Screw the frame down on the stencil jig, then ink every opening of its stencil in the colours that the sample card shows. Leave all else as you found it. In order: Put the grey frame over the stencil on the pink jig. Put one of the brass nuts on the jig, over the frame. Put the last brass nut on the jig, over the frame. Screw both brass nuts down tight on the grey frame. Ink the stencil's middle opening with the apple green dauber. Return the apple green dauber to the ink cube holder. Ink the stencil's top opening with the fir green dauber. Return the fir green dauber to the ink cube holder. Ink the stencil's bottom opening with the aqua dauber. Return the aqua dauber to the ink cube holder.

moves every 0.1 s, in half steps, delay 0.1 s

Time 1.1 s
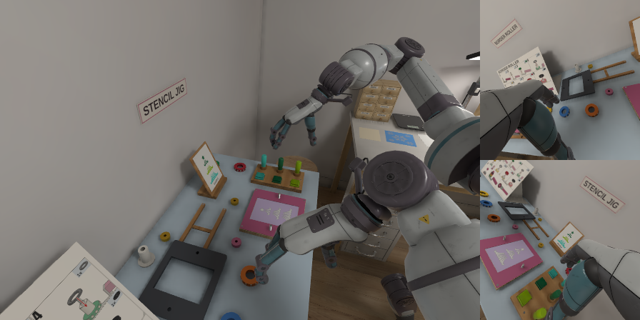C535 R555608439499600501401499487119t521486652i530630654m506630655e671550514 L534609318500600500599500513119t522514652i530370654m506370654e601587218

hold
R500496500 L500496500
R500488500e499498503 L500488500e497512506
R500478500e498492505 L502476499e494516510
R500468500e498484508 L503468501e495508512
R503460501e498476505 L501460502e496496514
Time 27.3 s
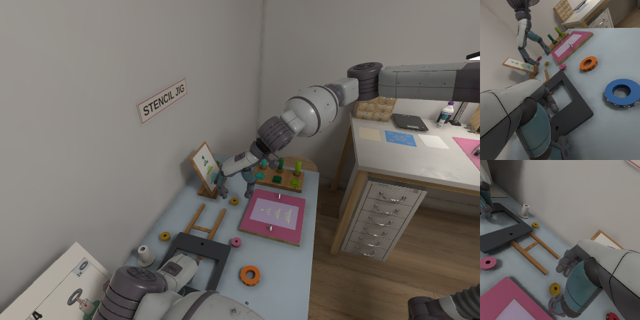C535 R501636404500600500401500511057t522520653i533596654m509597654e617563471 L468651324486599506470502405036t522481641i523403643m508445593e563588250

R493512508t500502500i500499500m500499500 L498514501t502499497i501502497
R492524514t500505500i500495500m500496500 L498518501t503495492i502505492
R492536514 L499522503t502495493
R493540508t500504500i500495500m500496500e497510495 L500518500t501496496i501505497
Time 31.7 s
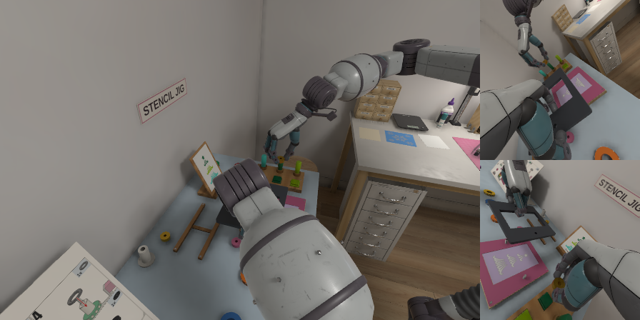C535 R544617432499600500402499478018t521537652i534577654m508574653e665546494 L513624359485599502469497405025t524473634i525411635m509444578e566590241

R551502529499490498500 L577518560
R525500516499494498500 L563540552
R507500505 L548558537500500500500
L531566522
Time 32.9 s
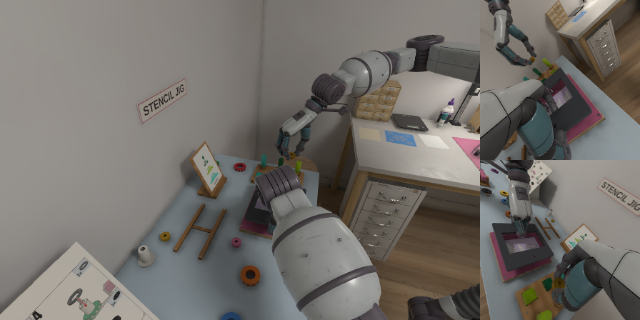C535 R552617437500600500404500472018t521537652i533577654m508574653e677543496 L530640374485599500469496405025t524473634i525411635m509444578e570600248

L498516501
L500510500
hold
hold
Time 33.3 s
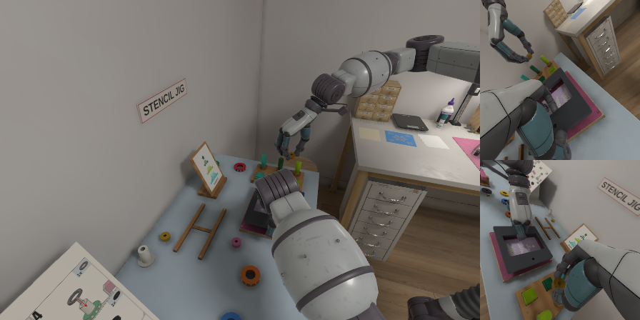C535 R552617437500600500404500472018t521537652i533577654m508574653e677543496 L530643374484599500469495405025t524473634i525411635m509444578e571601249

L500502500502500499500
L500506500
L500508500
Rt502533487i498481493 L500504500
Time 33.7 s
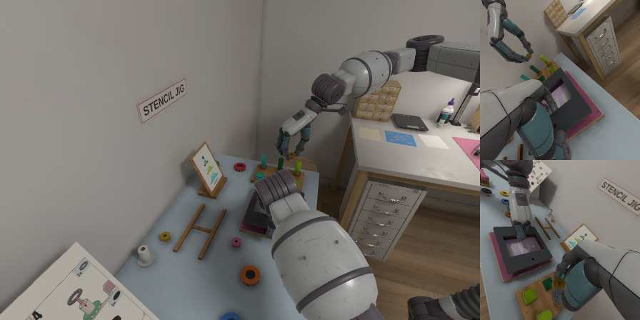C535 R552617437500600500404500472018t521537652i533577654m508574653e677543496 L530644374484599500469495405025t524473634i525411635m509444578e571601249

L500506500
L500508500
L500510500
L500510500
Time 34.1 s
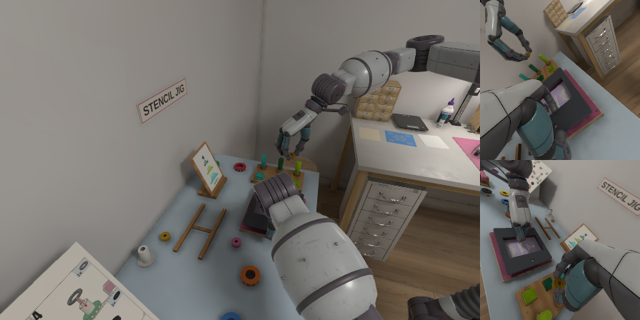C535 R552617437500600500404500472018t519538652i535576654m508575653e677543496 L529646374484599500469495405025t524473634i525411635m509444578e571602249

L500512500
L502514499
Rt506532488 L502512499
L502508499
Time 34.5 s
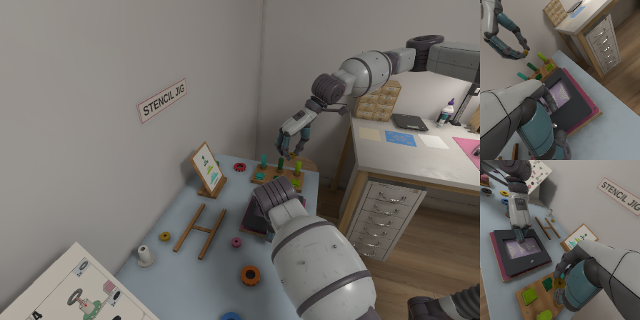C535 R552617437500600500404500472017t518538652i535577654m508575653e677543496 L529649374484599500469495405025t524473634i525411635m509444578e572603249

Lt502478492i504522491
hold
Rt507532488
L500502500
L500504500i503522492
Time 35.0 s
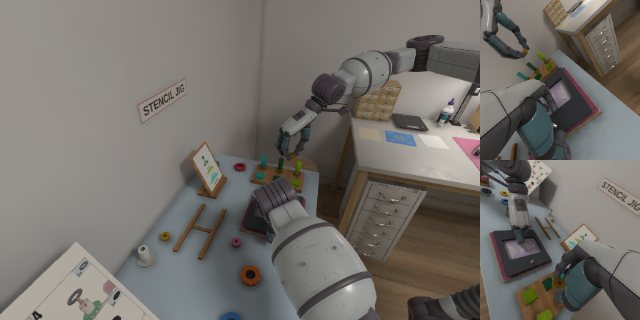C535 R552617437500600500404500472017t519538652i535577654m508575653e677543496 L529649374484599500469495405025t524473634i526411634m509444578e572603249

L500502500t501484497i502516497m500501504
L500500500t498495502i499503504m500502509
L500500500t501506506i498493507m499500510
Rt507532488i495481493m500486494 L500502500t501507506m499500508
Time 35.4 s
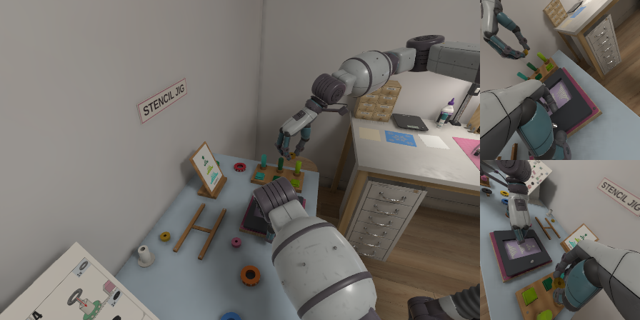C535 R553617437500600500404500472017t519538652i535577654m508574653e677543495 L530649374484599501469496405025t523474635i525411636m509446583e572603249

L498504501498500501500t501507505i498490506m500500507
L498504501t498503502i498490505m500500504
L498504501i497489505
L498502501i497488504
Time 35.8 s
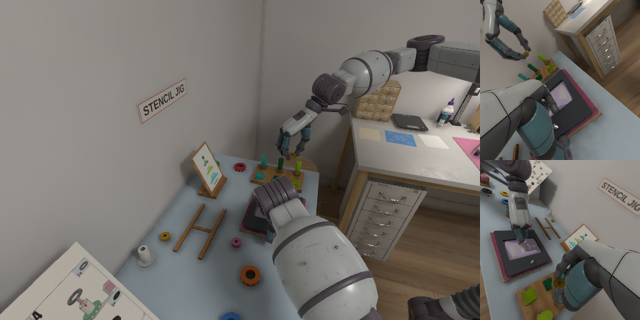C535 R553617436500600500404500472018t521538652i533578654m508574653e677543495 L530647374484599501469496405034t524482642i524409641m509446592e572603249

L498484501i498488503
L497462504t501499499e486478499
L497438502i500498499
L497424499i501505498
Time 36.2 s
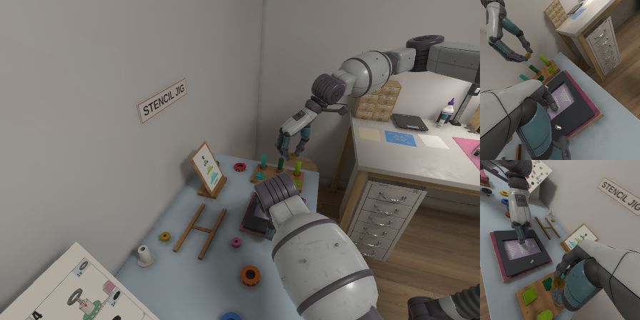C535 R552617437500600500404500472018t522537652i533578655m508573653e677543496 L530644374484599500469495405039t523481641i522396645m508446593e571601249

L502422499i501506498
L500424500i501505499
L500438500
L498456501
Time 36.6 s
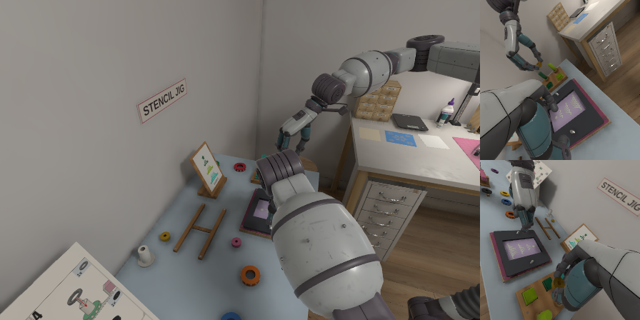C535 R552617437500600500404500472018t522537652i533578655m508573653e677543496 L530628374484599500469495405036t523480641i523402642m508445593e567595249

L500478500
hold
hold
hold
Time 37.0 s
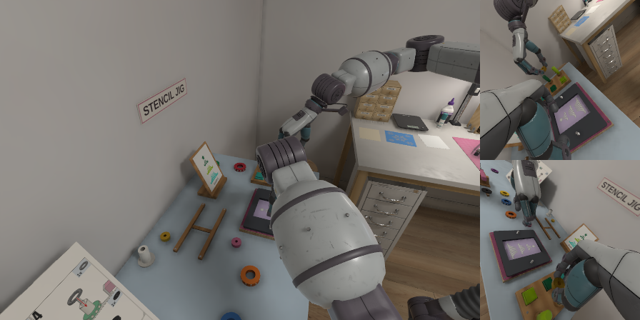C535 R552617437500600500404500472018t522537652i533578655m508573653e677543496 L530622374484599500469495405035t523480641i523403642m508445593e565592249

Rt503532488i497479492m500488494 Lt500501501i500499501m500500501
Lt500507507i501491508m499499514
Lt501518511i503479512m498487538
Lt500527510i508473509m499452555
Lt497524504i508483503m501429543
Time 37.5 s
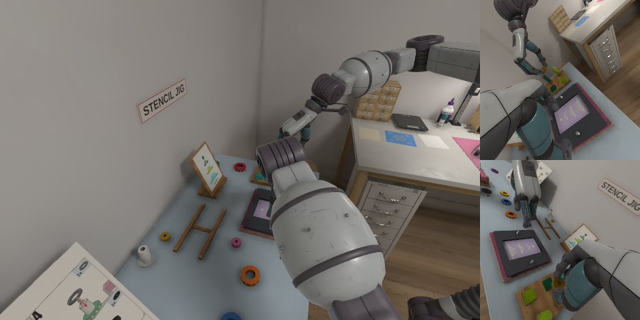C535 R552617437500600500404500472018t521538652i534577654m508574653e677543496 L530622374484599500469495405050t524489648i524391651m508444611e565592249

Lt498515500i507495500m502449520
Li504497499m502472502
Lm501488500
hold
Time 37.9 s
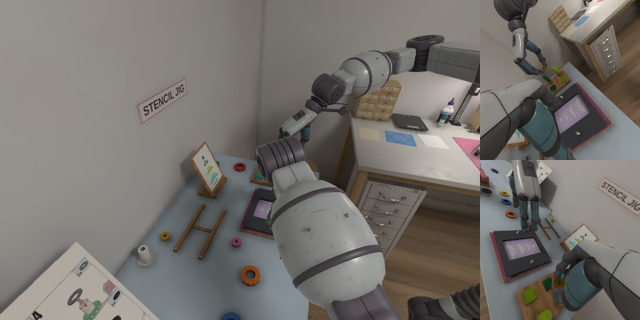C535 R552617437500600500404500472018t521538652i534577654m508574653e677543496 L530622374484599500469495405115t522513652i533378656m508378654e565592249

hold
L470498496502494499500t500497501i500501500m500507500
L439498493502486499500t499494501i500505500m500511500
L410498491503480498500t499491501i500507499m500512500e491484508
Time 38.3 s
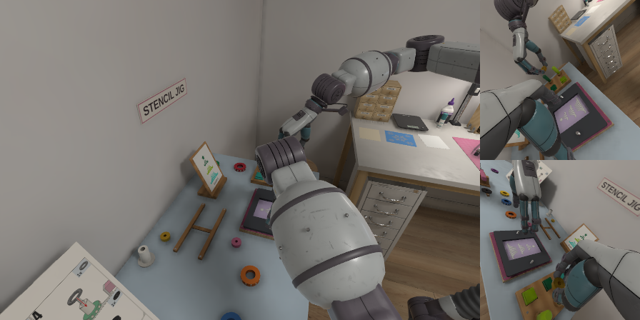C535 R552617437500600500404500472018t521538652i534577654m508574653e677543496 L528622374484599500470495405119t522513652i534375655m509372655e565592249

L398498490503478498500t500490500i500505498m500510500
L393496489505476497500t500489500m500510500
L393498489506474499500t500489500i500504499m500510500
L392496487504474500500t500489500i500507500m500511500
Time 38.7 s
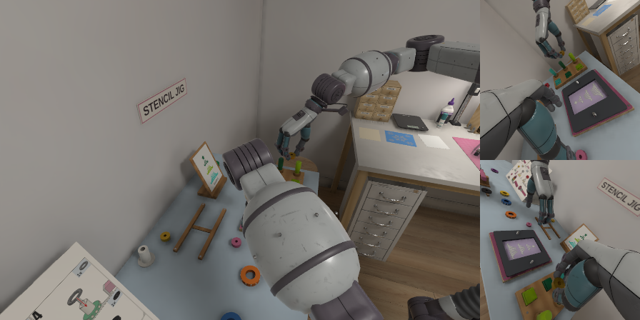C535 R552617437500600500404500472018t521538652i534577654m508574653e677543495 L508622372487599500485498401094t522500653i533384655m509387655e563589252

L390496488503476501500t500489500i500509500m500511500
L391496490504476500500t500489500i500510500m500506500
L393498489504476500500t500490500i500511500m500505500e483472535
Ri496478491 L393496489504474500500t500497500i500505500m500504500e482468538
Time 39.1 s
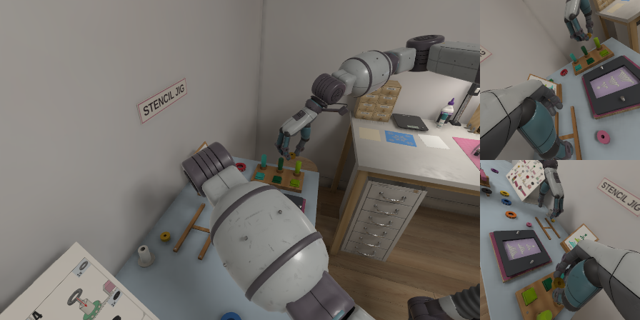C535 R552617437500600500404500472018t521538652i534577654m508574653e677543495 L486621369488599501502502400069t521487653i533394655m509400655e561585259

L392498487504474500500t500498500i501505500e482468546
L396508490504476500500i500501500e485472554
L403522490503478501500t500490499i500506500m500505499
L421544494501482502500t500499500i500502500m501500500
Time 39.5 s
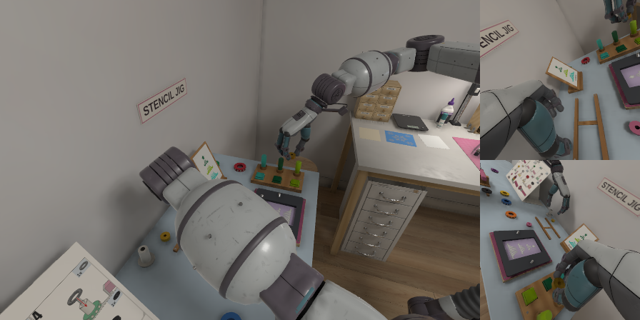C535 R552617437500600500404500472018t520538652i534577654m508574653e677543496 L464621367490600503520505402059t521482653i534402655m509404655e557579269

L442564496502486503500t500495500i500504500m500502500
L464568497502490503500t500503500i500499500m500498500
L480560497i500499500
L490534499t500503500i500499500m500498500
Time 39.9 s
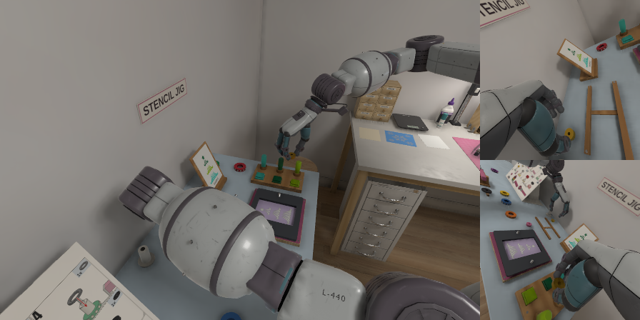C535 R552617437500600500404500472018t520538652i534577654m508574653e677543496 L451632366491599503530506405051t521477653i533405655m509405654e557577280

L498514501
hold
hold
L494518501t500498500i500502500m500501500
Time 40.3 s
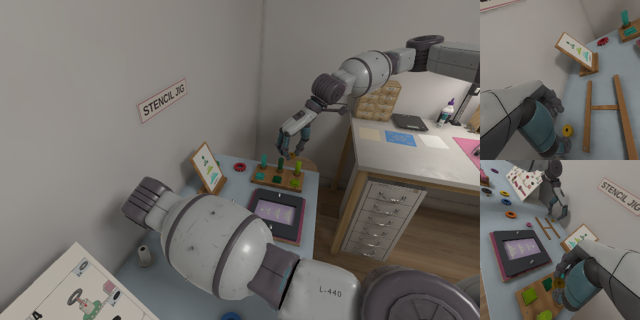C535 R552617437500600500404500472018t520538652i534577654m508574653e677543496 L450637366489599503530506405055t521480653i533404655m509404654e557578282

L488534502t500495500i500505500m500505500
L489544504i500505500
L490540503t500496500i500505500m500505500
L494534501t500496500i500505500m500505500
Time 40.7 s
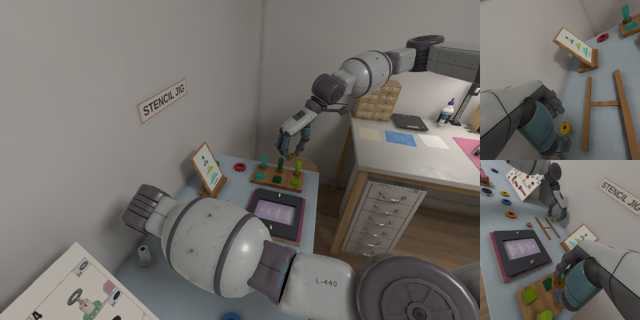C535 R552617437500600500404500472018t520538652i534577654m508574653e677543496 L448642366490599504530507405048t521476653i533408655m509408654e557577288

L497522502i500505500m500505500
L498512501t500497500i500505500m500505500
Rt506532488m501488495 Lt500496500i500505500m500505500
Li500505500m500505500
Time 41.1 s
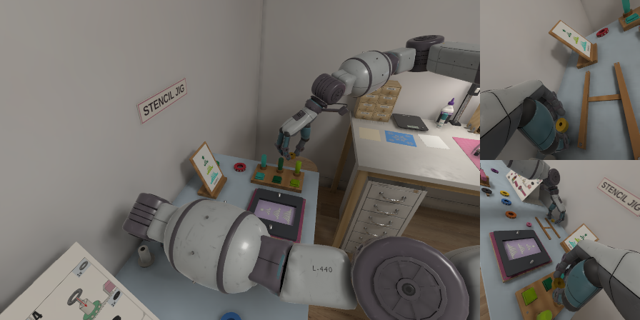C535 R552617437500600500404500472018t520538652i534577654m508574653e677543496 L447647366489599504530507405038t521473653i533414655m509414654e558576293

Lt500496500i500505500m500505500
Lt500496500i500505500m500505500
Lt500495500i500505500m500505500
Lt500495500i500505500m500505500
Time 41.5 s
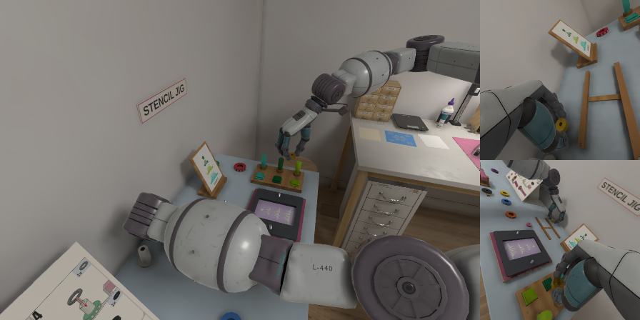C535 R552617437500600500404500472018t522537653i534577654m509574654e677543496 L447647366489599503530506405029t521470653i533420655m509420654e558576293

Lt500495500i500505500m500505500
Lt500499500i500501500m500505500
Lt501492498i499504499m500502499
Lt502478494i498510497m499508496
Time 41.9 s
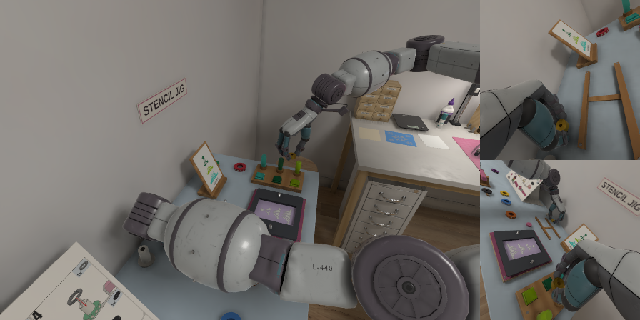C535 R553617437500600500404500472018t522537653i534577654m509574654e677543496 L447647366489599503530506405022t521468654i534424655m509425655e558576293

L499502498t504465488i498516494m499513493
Lt504463486i497518493m499516492
L500498500t504463486i497520492m499517492
L502478499
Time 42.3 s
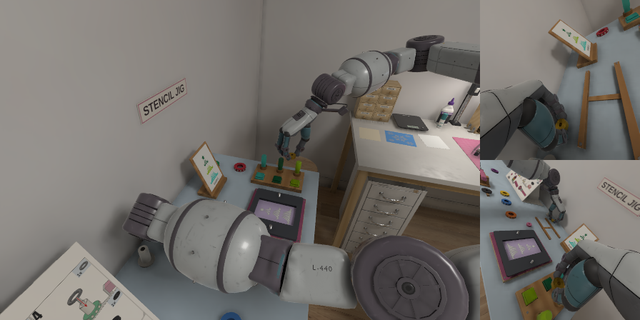C535 R552617437500600500404500472018t522537653i534577654m509574654e677543496 L447647366489599503530506405018t522464653i534425655m508426654e558576293

L504456500
L508436498
L510432497e491488455
L507440496e490484466
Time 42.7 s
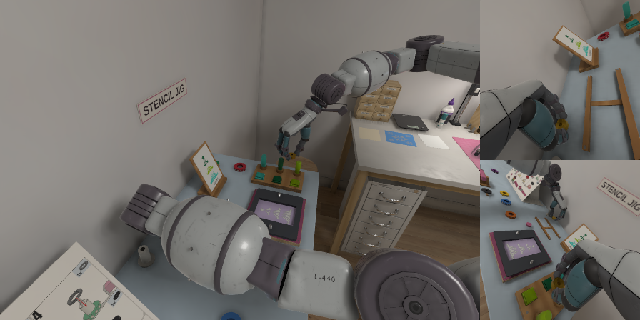C535 R552617437500600500404500472018t522537653i534577654m509574654e677543496 L448640366489599503530506405018t521464653i535425655m508426654e557577287

L503454498e494486481
L503482501e498498492
hold
hold
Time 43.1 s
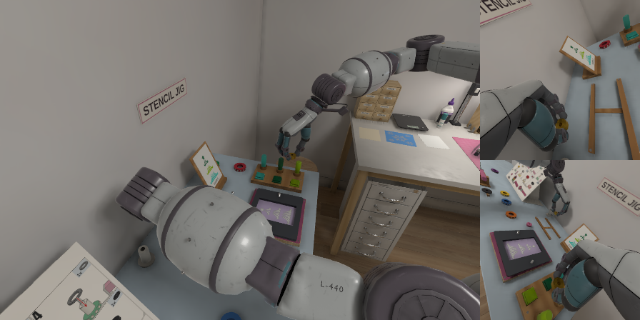C535 R553617437500600500404500472018t522537653i534577654m509574654e677543495 L449630366489599503531506405018t521464653i535425655m508426654e556575282

L500498500
hold
hold
R491502480500486500500 L522472502499492498500
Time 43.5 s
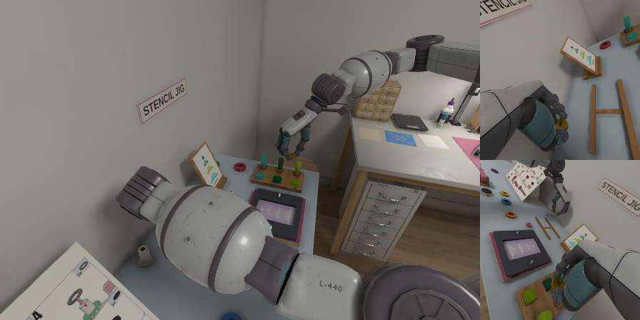C535 R552617437500600500404500472018t522537653i534577654m509574654e677543496 L449630366489599503530506405018t521464653i535425655m508426654e556575282

R481504458500470500500 L544446505501484497500
R477504446497464499500 L571444504501476497500
R478504448497464499500e448506493 L589462503501472497500
R476506449498464501500 L603482509503470496500
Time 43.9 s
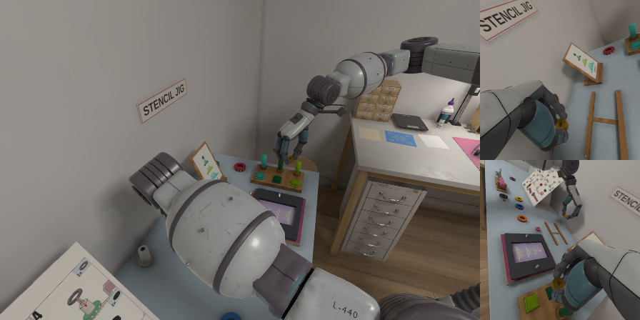C535 R549618430500600500410500456018t522537653i534577654m509574654e671545495 L457622367490599502540506409017t521464653i535425655m508426654e557578270

R476506449500464500500 L610492512503468496500e523536427
R475510447499464498500 L614500512502466495500e524534441
R475514443497462499500 L613498510502466495500
R476530445497468499500 L613502510502466495500
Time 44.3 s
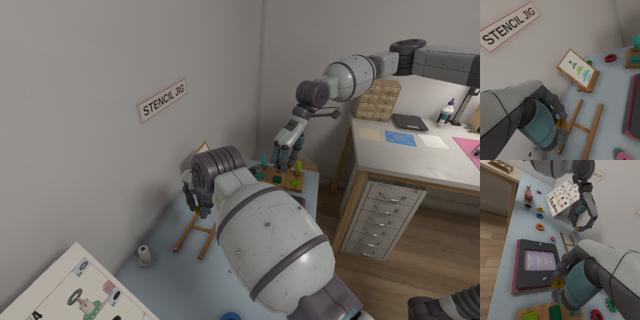C535 R545619419501600499424500435018t522537653i534577654m509574654e659547493 L479620368491600501560506420017t521464653i535425655m508427654e561586254

R478542453500476500500 L611500509500466496500
R486534471500486500500 L613498513500466496500
L613498513500466496500i495521492m500515493e518532504
R502500499 L612504511500466496500e518532511
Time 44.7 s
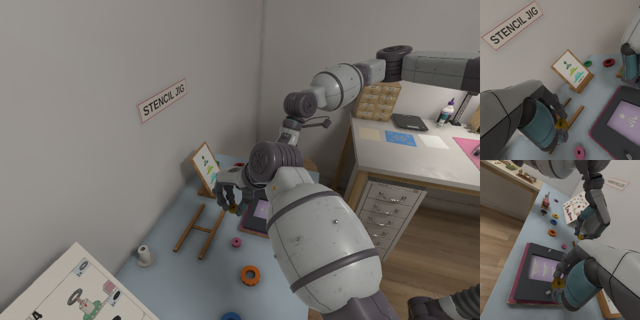C535 R540626410502600499438500422018t522537653i534577654m509574654e648552489 L502620370493600500578505437017t521464653i535425655m508427654e567595249

L606512509500466496500e518534520
L587532508497474495500
L560546505498482497500
Ri495477490 L531538503498490497500
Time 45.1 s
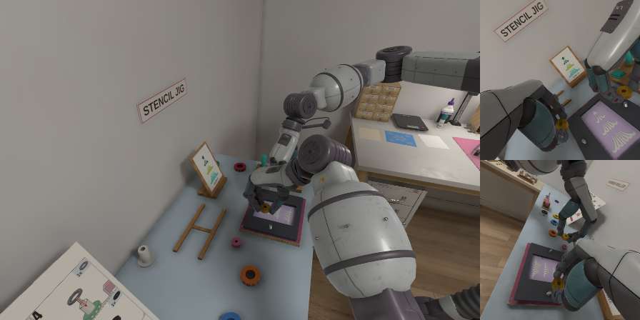C535 R540626410501600499438500422018t522537653i534577654m509574654e648552489 L524622372495600500590504456018t521464653i534425655m508427654e571602251

L510520501
hold
Rt503533488i497478491m499488495 L500500500
R500502500
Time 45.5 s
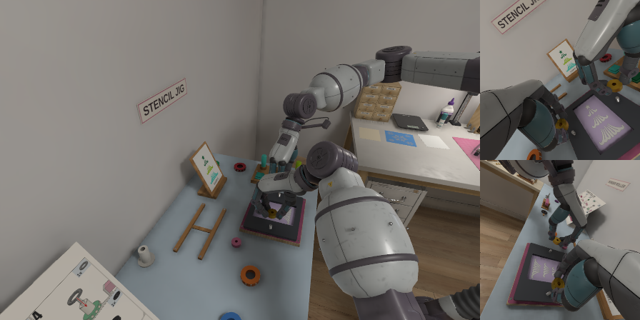C535 R540626410501600499438500422019t523537653i532577654m509574654e648552489 L528627372497600499592503460018t521464653i534425655m508427654e573605252

R498516501 L501514502
R497534504 L499532503
R497544504 L499542503501500502500
R497538504e494508497 L499538503501500502500
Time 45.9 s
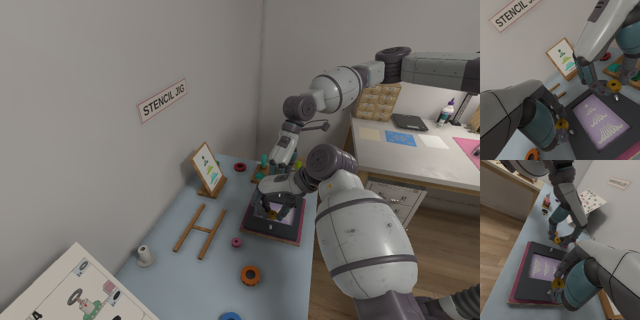C535 R540630410502600499438500422019t523536653i532577654m509573653e648553489 L528630372497600499592502460018t521464653i534425655m508427654e574607252

R500528500 L500530500
R500518500 L502520499
R502514499500512500500t501533488 L502512499500512500500e500494484
R500510500500528500500 L502510499500528500500e495484471
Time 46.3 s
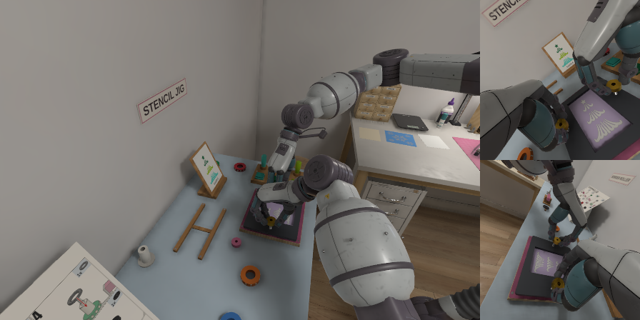C535 R539636410501600498438500422019t523536653i532577654m509573654e647555488 L528637373496600499592503460018t521464653i534425655m508427654e576609252

R500508500501538502500 L499508498500536500500e494480464
R502508499501540502500 L499510498502538499500
R504510500500538500500 L500510500502540499500
R503510501500538500500 L500510500502540499500
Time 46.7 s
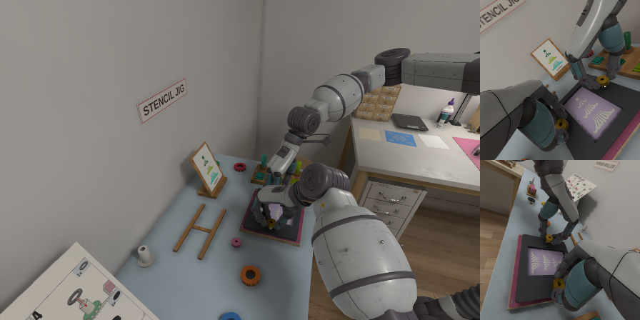C535 R540638410501600498421500438019t522536653i532577654m509574654e649554489 L528639373496600500581503441018t521464653i534425655m508427654e575606246

R500508500500526500500 L500506500502528499500
hold
hold
R502502499503514501500 L500502500498514497500
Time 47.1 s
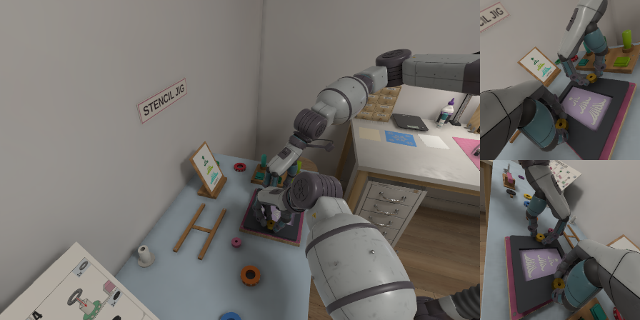C535 R539639410501600498411499454019t521536653i532577654m509574654e651556489 L528640373496600501568504426018t521464653i534425655m508427654e574604242

R502500499504530500500 L500500500496532493500
R502500499504536500500 L500500500496556493500
R502500499502536499500e496508497 L502500499500574496500i496522491m500514494e471450489
R502500499500534500500 L502500499501582497500e465438494
